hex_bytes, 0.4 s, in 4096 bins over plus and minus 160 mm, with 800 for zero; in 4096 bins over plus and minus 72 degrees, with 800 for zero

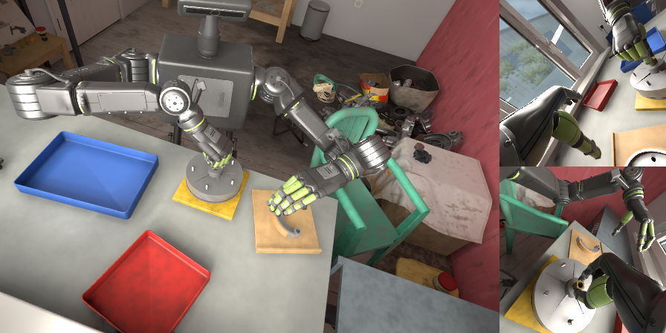R 9 617 522, 1 100 1, 95 -1 -30, 6, tips 15 32 124, 17 61 126, 7 45 63, -10 43 56, -22 42 51. L 188 561 372, -37 88 -30, 83 46 32, 96, tips 15 12 123, 21 -106 124, 4 -106 125, -13 -107 122, -28 -104 102. Base. Camera 733, 13 76 64, 99 -16 0

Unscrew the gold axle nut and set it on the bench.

8067F68028057FC9E6E1C7FF71B83A7EA8E7839800800800800800800800800800800800800800800800000800800800800800800800800800800800800800800800800800800
